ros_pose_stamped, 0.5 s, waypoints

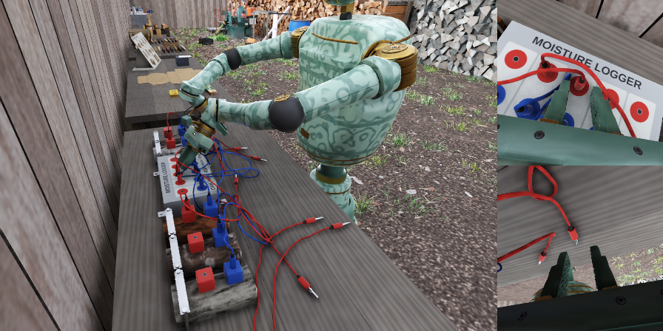R 401 -221 90, -57 9 -81, -17 -99 1, 28. L 604 4 95, 64 14 -76, 20 -98 -1, 28. Base. Camera 671 848 578, -29 -81 -51, -94 33 0
right_pose: {position: {x: 0.4012, y: -0.2212, z: 0.0902}, orientation: {x: -0.949, y: 0.082, z: 0.304, w: 0.022}}
right_gripper: {position: 0.0284}
left_pose: {position: {x: 0.6038, y: 0.0036, z: 0.0946}, orientation: {x: -0.933, y: -0.093, z: -0.345, w: 0.041}}
left_gripper: {position: 0.0285}
base: {forward: 0.0000, left: 0.0000, turn_left: 0.000}

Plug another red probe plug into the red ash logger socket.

right_pose: {position: {x: 0.3918, y: -0.2104, z: 0.0581}, orientation: {x: -0.926, y: 0.089, z: 0.364, w: 0.032}}
left_pose: {position: {x: 0.5509, y: 0.0019, z: 0.1548}, orientation: {x: -0.956, y: -0.155, z: -0.247, w: 0.038}}
base: {forward: 0.0000, left: 0.0001, turn_left: 0.000}
